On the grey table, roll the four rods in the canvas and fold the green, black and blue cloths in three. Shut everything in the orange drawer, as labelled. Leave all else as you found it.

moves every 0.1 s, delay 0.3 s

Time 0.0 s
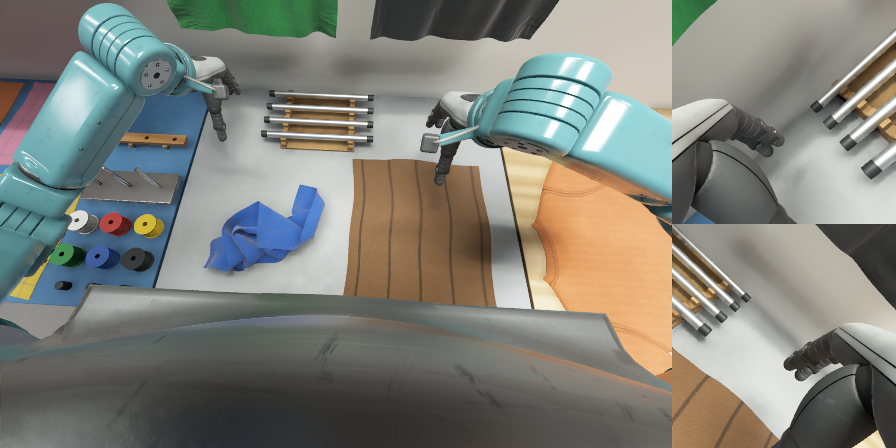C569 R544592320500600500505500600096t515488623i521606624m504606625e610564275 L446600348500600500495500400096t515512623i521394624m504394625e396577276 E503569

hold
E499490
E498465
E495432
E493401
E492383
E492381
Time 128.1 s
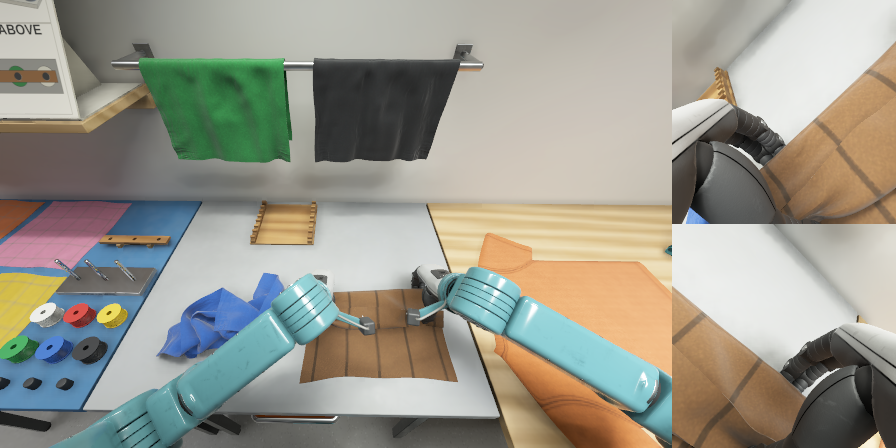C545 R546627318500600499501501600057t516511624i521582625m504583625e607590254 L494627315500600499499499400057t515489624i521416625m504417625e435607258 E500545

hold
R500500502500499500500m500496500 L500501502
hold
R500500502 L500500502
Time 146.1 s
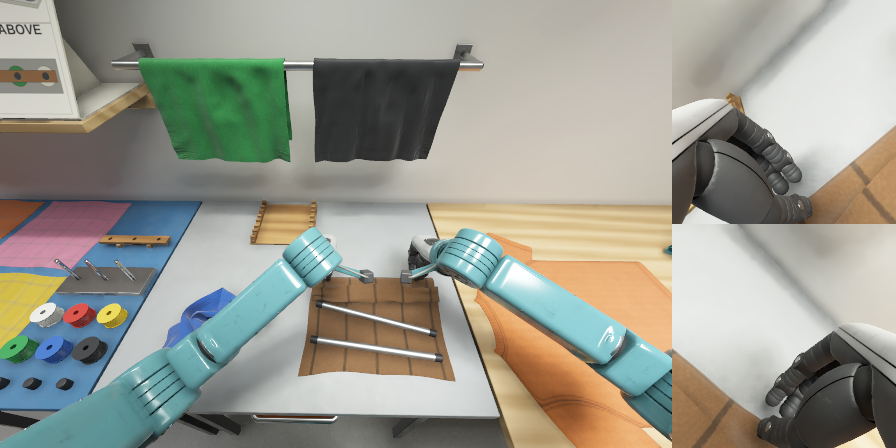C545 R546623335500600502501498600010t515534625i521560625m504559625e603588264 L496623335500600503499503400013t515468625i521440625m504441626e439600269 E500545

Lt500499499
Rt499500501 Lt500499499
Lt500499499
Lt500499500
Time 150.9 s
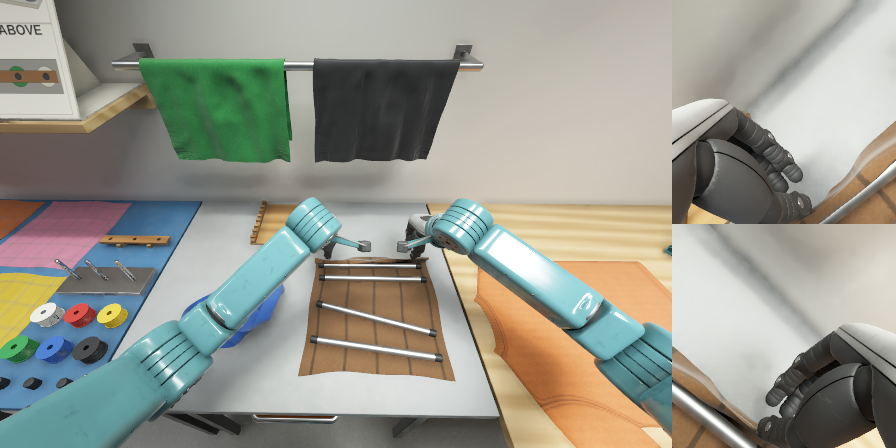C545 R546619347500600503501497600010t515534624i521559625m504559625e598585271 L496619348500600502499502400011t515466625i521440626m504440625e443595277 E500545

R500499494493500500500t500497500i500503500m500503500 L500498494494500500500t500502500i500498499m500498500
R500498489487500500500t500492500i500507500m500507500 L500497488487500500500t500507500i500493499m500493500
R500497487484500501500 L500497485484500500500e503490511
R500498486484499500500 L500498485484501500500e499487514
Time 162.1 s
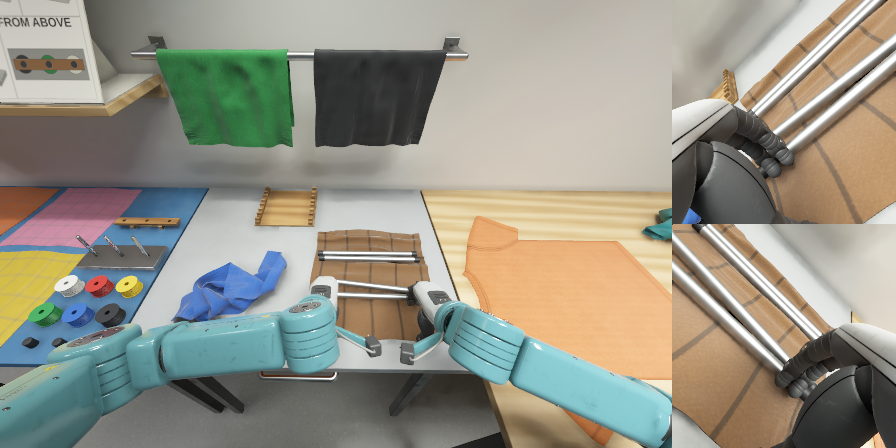C545 R542627309500600507501493600061t515506624i521582625m504583625e609591251 L496626312500600508499508400055t515490624i521421625m504421625e424593276 E500545

R500501503t500496500i500505500m500506500 L500502501499500501500t500504500i500496500m500497500
R500501503499500500500m500502500 L500502502
R500501503t500496500i500504500m500503500 L500502502t500505500i500496500m500496500
R500501502 L500501502m500497500
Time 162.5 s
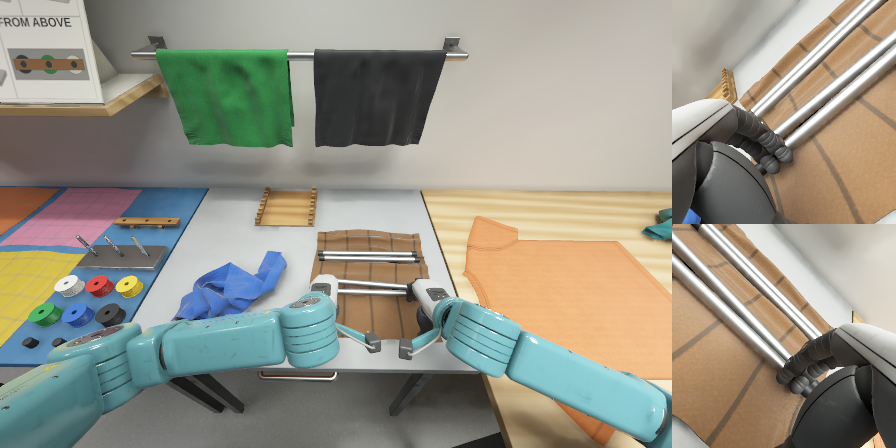C545 R542627310500600507501493600070t515502624i521586625m504588625e608591252 L496626313500600507499507400061t515493624i521418625m504417625e424593276 E500545

R500500502t500496500i500504500m500504500 L500501502t500505500i500496500m500496500
R500500503m500503500 L500501502500501500500t500503500
R500501503t500496499i500505500m500504500 L500501502t500504500i500496500m500496500
R500500503m500503500 L500501502499500500500
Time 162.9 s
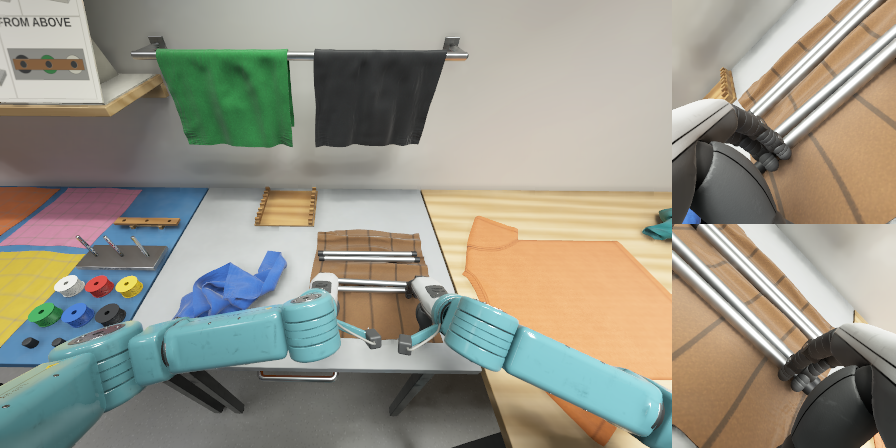C545 R542627311501600505501495600078t515499624i521591625m504591625e607591253 L496626314500600506499506400069t515497624i522413625m504413625e424592277 E500545

R500500503t500496499i500504500m500505500 L500501502t500504499i500497500m500496500
R500500503499500501500t500497500 L500501502
R500500502t500498501i500504500m500505500 L500501502t500504499i499496500m500496500
R500500503500500500500m500503500 L500500502t500503500
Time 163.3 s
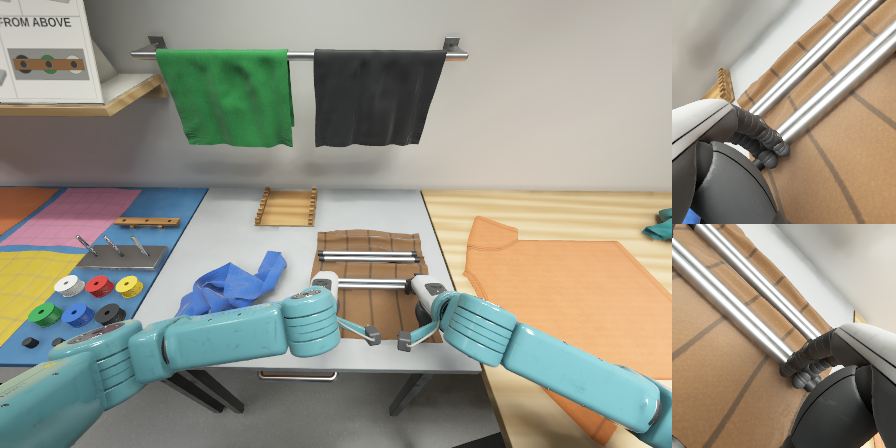C545 R542627312501600505501495600086t515495623i522596625m504596625e607591253 L496627314500600505499505400076t515500624i522409625m504409625e424592277 E500545

Rt500501501 L500500502i500498500
hold
Lt500500501
Rt500502500 Lt500499501
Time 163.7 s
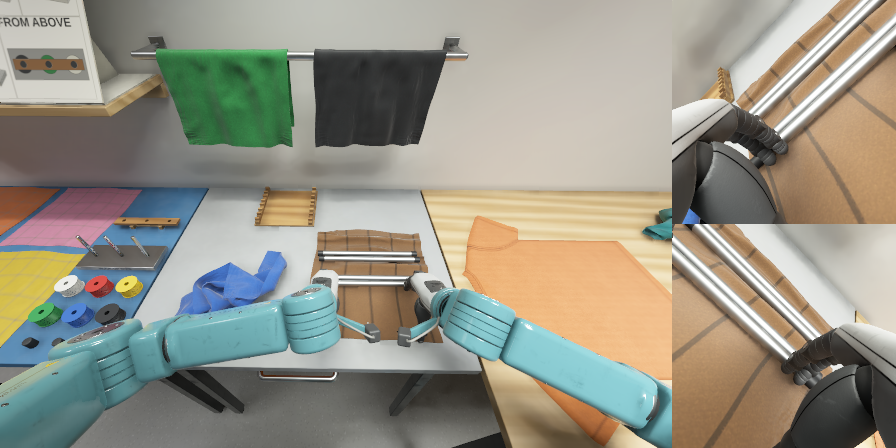C545 R542627313500600505501495600094t515491624i522601625m504601625e607591254 L496627315500600505499505400084t515504624i521405625m504405625e424592277 E500545

Lt500498501
R501499501498500500500t500502500i499498500m500499500 L499499500498500500500
R501497501494500500500i500499500 L499497500494500499500t501498500
R500496502494500500500t500501500 L500497501493500499500t500497500i500503500m500503500
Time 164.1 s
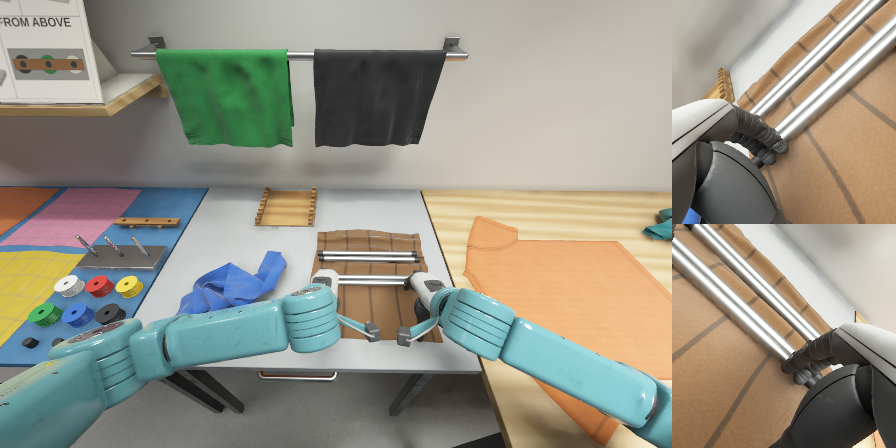C545 R542627313500600505501495600093t515493624i522601625m504601625e607591254 L496627315500600505499505400084t515504624i521405625m504405625e424592277 E500545

R500498503496500500500t500505501i500497501m500498500 L500498502496500500500t500497500
R500499503t500502500i500498500m500498500 L500499503t500496500i500505500m500505500
R500500503t500504500i500496500m500495500 L500499503
R500500504m500495500 L500500503t500497500i500505500m500505500
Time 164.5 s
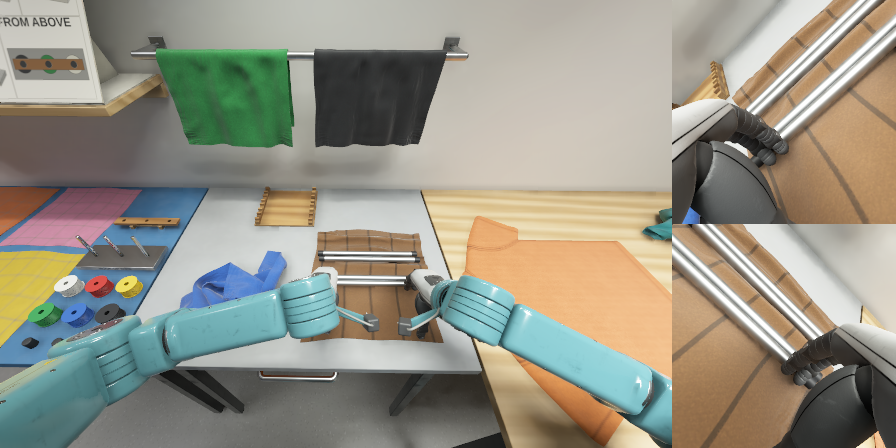C545 R542626314500600498501502600090t515495624i521599625m504600625e606590256 L496626315500600498499498400080t515501625i521407625m504406625e424591278 E500545

R500500504t500503500i500496500m500495500 L500500503t500497500
R500500503t500504500i500496500m500495500 L500500503499500500500t500497500i500505500m500505500
R500500503i500496500m500495500 L500500503t500497500
R500500504t500504500i500496500m500495500 L500500503t500497500i500505500m500505500
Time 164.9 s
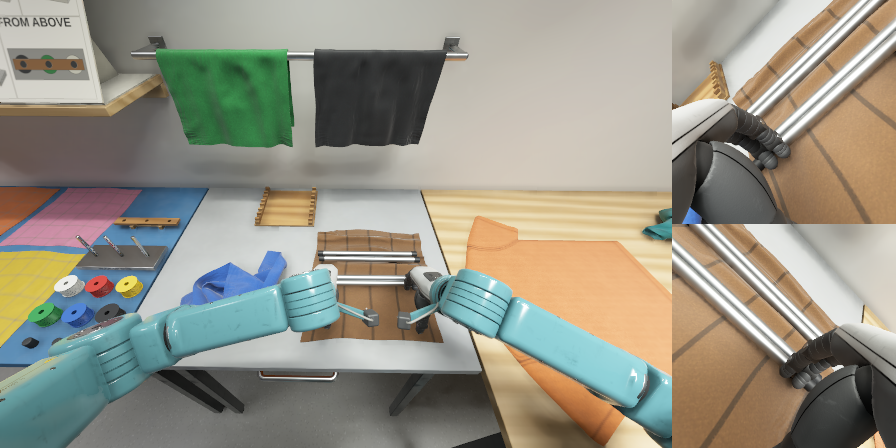C545 R542626315500600497501503600080t515499625i521595626m504594625e606590257 L496625317500600498499498400070t516497625i521412625m504412625e425591278 E500545

R500500504t500503500i500496500m500495500 L500500503t500497500
R500500503t500508500i500496500m500495500 L501500503t500492500i500505500m500505500
R500500503499500500500t500503500i500496500m500495500 L501500503t500499500i500502500m500501500
R500500504t500507500i500496500m500495500 L500500503t500495500i500505500m500502500
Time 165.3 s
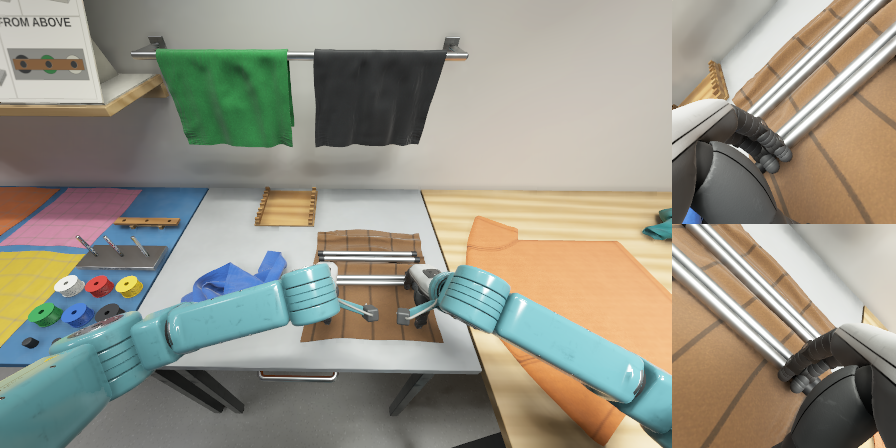C545 R542625317500600497501503600071t515503625i521590626m504588625e605590258 L496625318500600497499497400062t516494625i521417625m504417625e425590279 E500545

R500500504t500503500i500496500m500495500 L500500503499500500500t500498500m500504500
R500500503t500508500i500496500m500495500 L500500503t500492500i500505500m500505500
R500500503t500503500i500495500m500495500 L500500503t500496500i500504500m500505500
R500501503502500500500t500503500i500495500m500496500e501497501 L500501502502500500500t500496500
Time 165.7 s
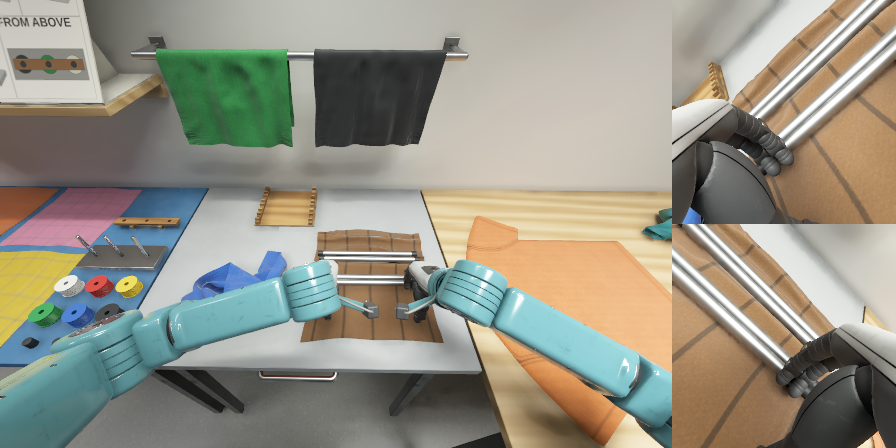C545 R542625318500600496501504600059t515510625i521584626m504582625e605590259 L496625319500600496499496400053t516489625i521422625m504420625e425590279 E500545

R500502501506500500500t500503500i500495500 L500502500506500500500t499500500i500499500m501500500
R500503498509500500500t500499500i500499500m500500501 L500503498509500500500t500496499i500502500m500501500
R500504497509500500500t500504500i500497500m500498500 L500504497511500500500t500492498i500505499m500503499
R500503498507500500500t500503499 L500503499508500500500t500493499e495502497
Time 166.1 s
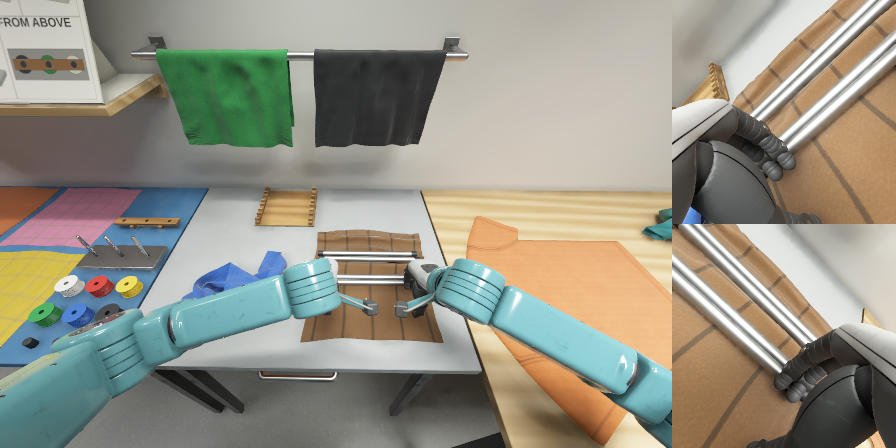C545 R542626320500600499501501600048t515514625i521579626m504576625e605589259 L496626320500600498499498400043t516484625i521426625m504426625e425590279 E500545

R500502500t500502499i500499499m500500499 L500502500t500498500i500501500m500500499
Rt500497500i500504500m500505500 Lt500505501i500493501m500495501
R500502501499500500500i500505500m500506500 L500501501499500500500t500507501i500492501m500494501
Rt500495500i500505500m500505500 Lt500509501i500493501m500495501
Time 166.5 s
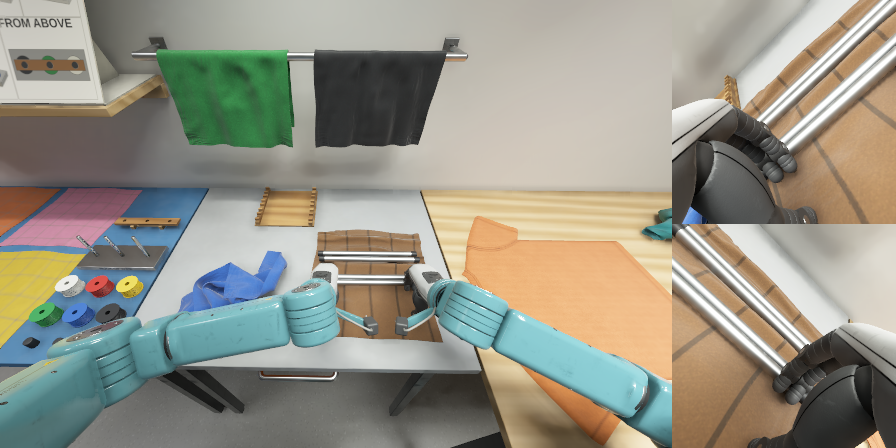C545 R542627319500599510501490599043t515517624i521575626m504575625e606590256 L496627320500599511499511401033t515477623i521430624m504428624e424592278 E500545

R500502500499500500500t500493500i500504500m500504500 L500502501499500500500t500510500i500495500m500496500
Rt500492500i500504500m500504500 Lt500510500m500497500
R501502501499500500500t500491500i500504500m500505500 L499502500499500500500t500511500i500496500m500496500
Rt500491500i500503500m500504500 Lt500510500i500497500
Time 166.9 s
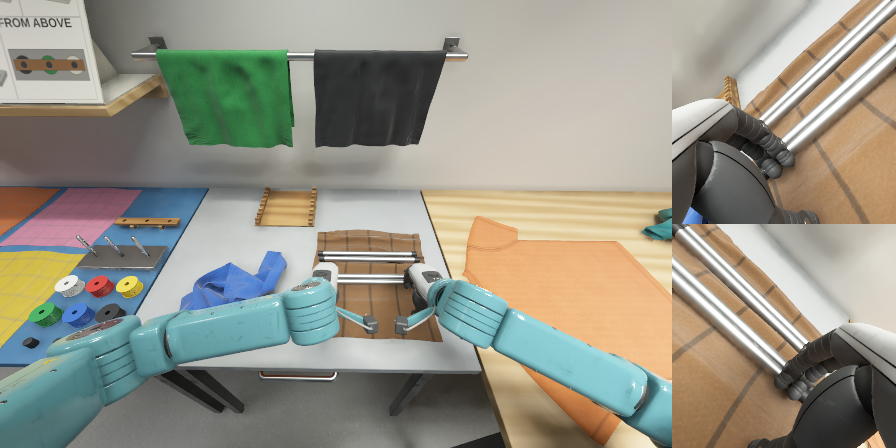C545 R542627319500600509501491600051t515515624i521581625m504581625e606590256 L496627321500599510499510401045t515482624i521422626m504422625e424591278 E500545

Rt500491500i500504500m500504500 L500502500499500500500t500510500i500496500m500496500
Rt500491500i500504500m500504500 Lt500509500i500496500m500495500
R500502500499500500500t501492500i500504500m500504500 L500503500499500500500t500508500
Rt501491500i500504500m500505500 Lt501508500i500496500m500495500
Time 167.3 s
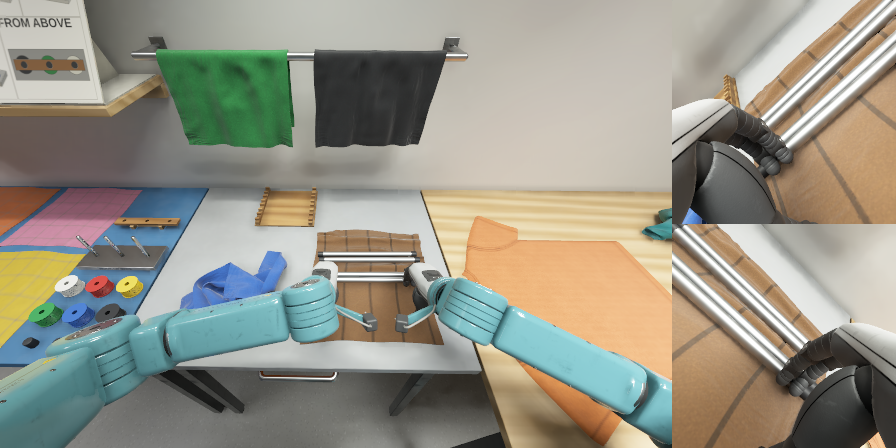C545 R542627320500600508501492600063t515507624i521585625m504585625e606590256 L496627321501600509499509400058t515491624i521418626m504418625e424591278 E500545

Ri500504500 L500502500499500501500
Rt500493499i500505500m500505500 Lt501507499i500496500m500496500
R500502500499500499500m500503500 Li500497500
Rt500495499i500504500m500504500 L499502500500500500500t501505499i500496500m500496500
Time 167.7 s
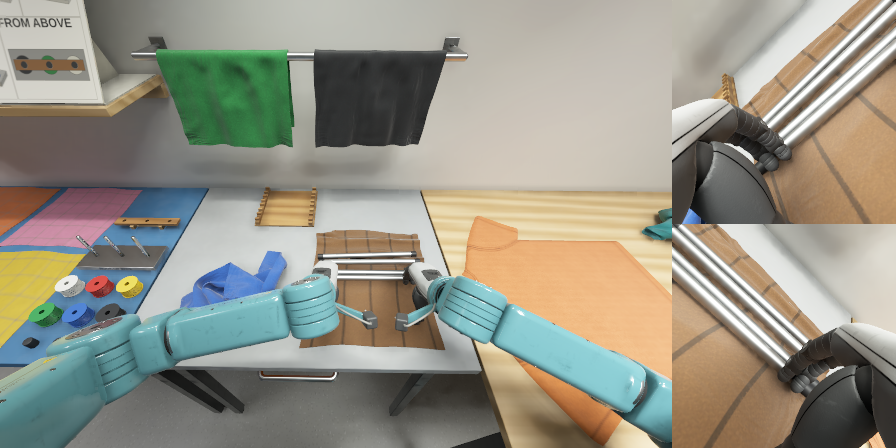C545 R542627320500600507501493600077t515499624i521590625m504590625e606590256 L496627321501600508499508400070t515498624i521413626m504413625e424591278 E500545

hold
Rt500495500i500504500m500505500 L500502500499500500500t500504500i500496500m500496500
Lm500497500
Rt500496499i500504500m500505500 L500501500t500504500i500496500m500496500
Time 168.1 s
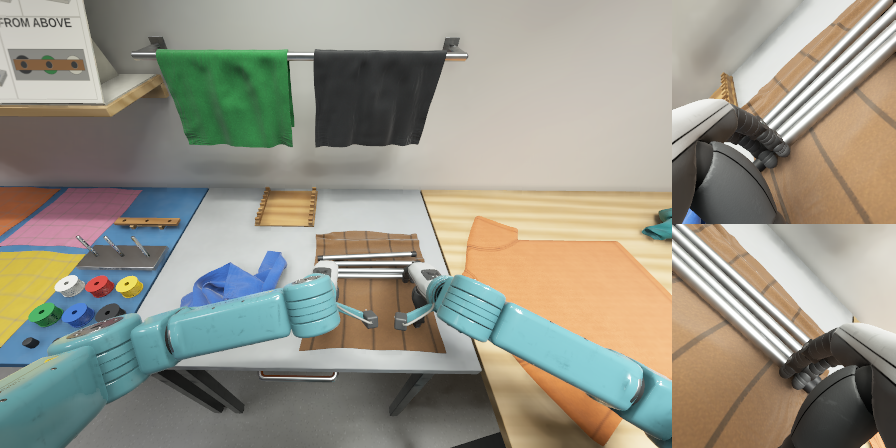C545 R542627320500600506501494600086t515494624i521595626m504595625e606590257 L496627321500600507499507400079t516503624i521409626m504409625e424591278 E500545

hold
Lt500501500
Rt500499500
Rt500500501 Lt500499501
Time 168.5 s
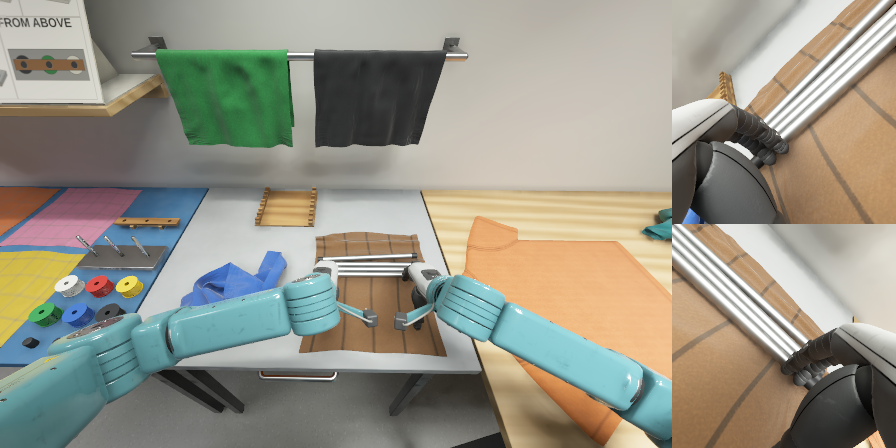C545 R542627320500600506501494600095t515490624i521600626m504600625e606590257 L496627321500600506499506400087t515506624i521404626m504405625e424591278 E500545

Rt500501501
R500501500499500500500t500502500 Lt500498501
Rt500502500 L500501501t500498500
R500500501t500502501 Lt500498500
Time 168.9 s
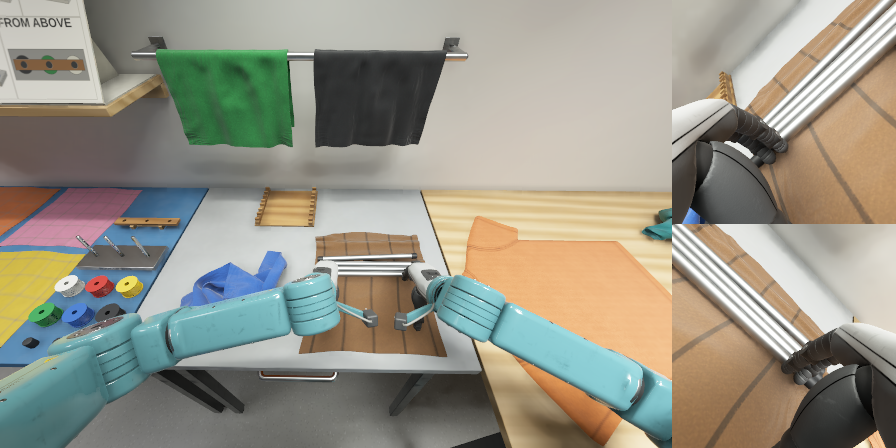C545 R542627320500600506501494600096t515490624i521601626m504601625e606590257 L496627321500600506499506400088t515506624i521403626m504404625e424591278 E500545

Lt500497500
R500499501t500504501i500498500m500499500 L499499500500500500500t500496500i500502500m500501500
R501494500500500501500t500507502i500497501m500498501 L499495500499500500500t500496501i500501500
R501490500499500501500t500512502i499494501m500496500 L499491501499500500500t500491501i499505500m500504500
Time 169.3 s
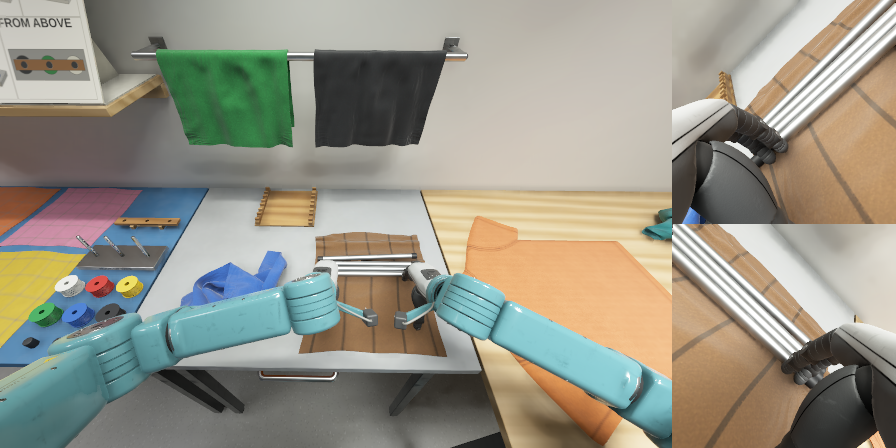C545 R542627320500600505501495600095t515491624i521601626m504601625e605590257 L496627321500600506499506400087t515506624i521403626m504404625e424591278 E500545

R501490502t500516502i499491502m500495500 L500490501499500500500t500486501i499509501m500506500
R501491505499500500500t500496499i500502499m500500499 L500491504498500500500t500499499i500502500m500503500
R501493509t500496498i500500499m500496500 L500493508t500498499i500504499m500507500
R500495512499500500500t500500498i501495498m500491500 L500495512t500496499i500507499m500511500
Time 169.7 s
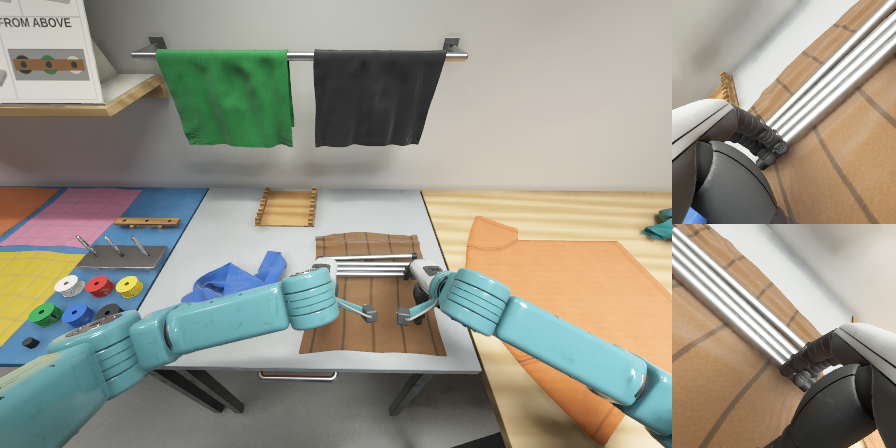C545 R542624320500600504501496600082t515500626i521596627m504598625e606590258 L496624321500600504499504400077t516498625i521407626m504406625e424590279 E500545

R500497516t500507499i500491499m500487500 L500497516t500490500i500510500m500512500
R500498518t500509499i500490499m500488500 L500498518t500489500i500506500m500505500
R500498520t500510500i500489500m500488500 L500499519t500496500i500505500m500505500e502492507
R500499520t500511500i500494500m500495500 L500499519t500497500i500504500
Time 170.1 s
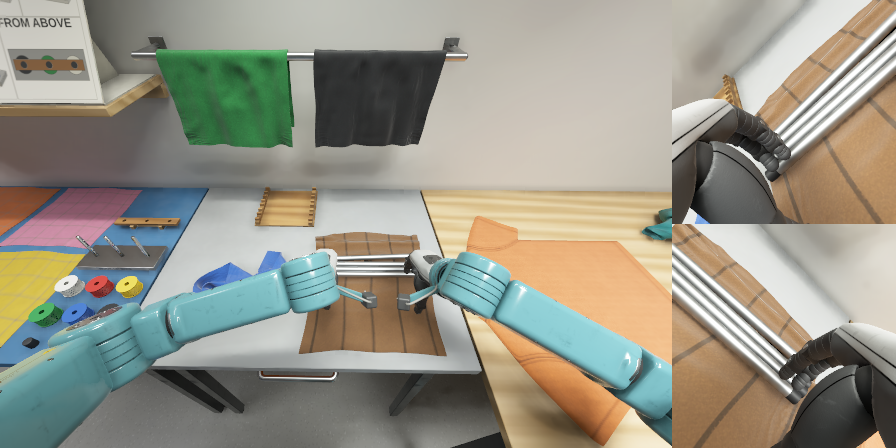C545 R542622324500600503501497600074t515502625i521591626m504591625e605588260 L496622325500600503499503400062t516492625i521415625m504416625e425588281 E500545

R501499520t500504500i500495500m500495500 L500499519500500500500t499500500i500502500m500501500
R500499520t500503500i500496500 L500499519499500500500t500493499i500505499m500502499
R500498520499500500500t500500499i500499500m500499500 L500498519t500500499i500501500m500501500
R500499519t500507500i500495500m500498500 L500498519t500495500i500504500m500503500
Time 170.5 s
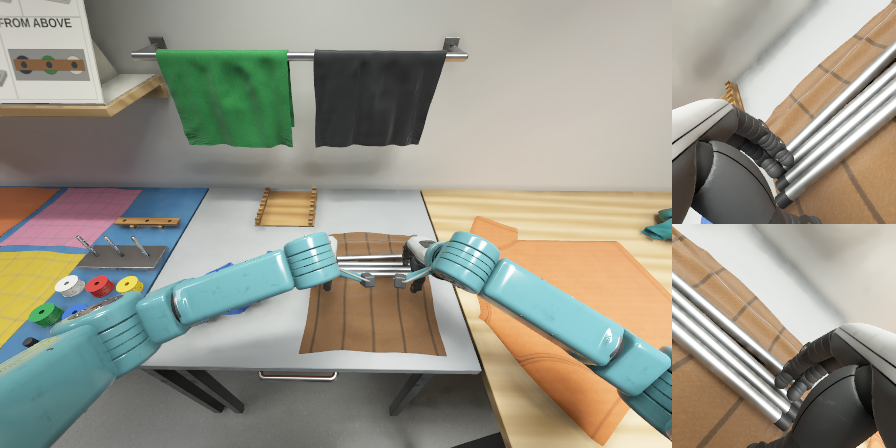C545 R542621333500600503501497600051t515514625i521580625m504579625e602588265 L496621333500600503499503400048t516485625i521422626m504423625e426586284 E500545

R500499519t500502500i500499500m500499500 L500499519t500502500i500499500m500500501
R501499519t500505500i500496500m500498500e495495511 L500499519m500499500
R501498520t500499500i500501500m500501500e495494511 L500499519t500502500
R500499520m500501500e493495510 L500499519
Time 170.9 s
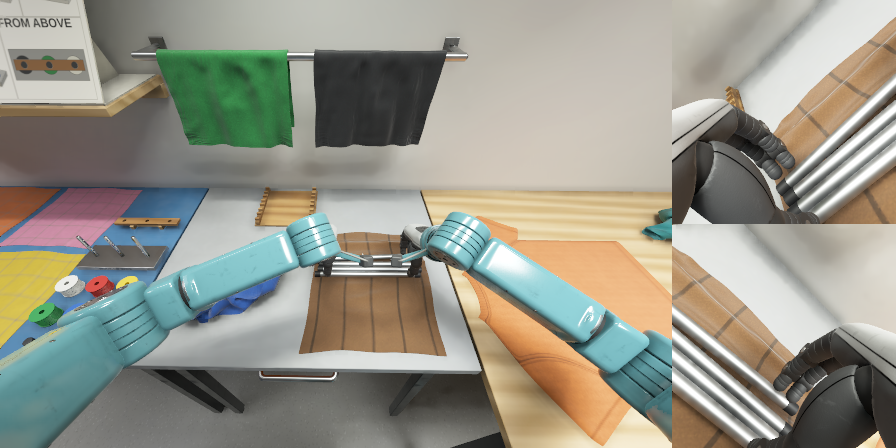C545 R542621341500600502501498600044t516517624i521576625m504577625e599587269 L496621342500600501499501400042t515481624i521425625m504424625e429583286 E500545

R500499520 L500498519
R500498519 L500499518500500500500
R500499518 L500500518
R500500517t500503500i500497500m500497500 L500500517t500499500
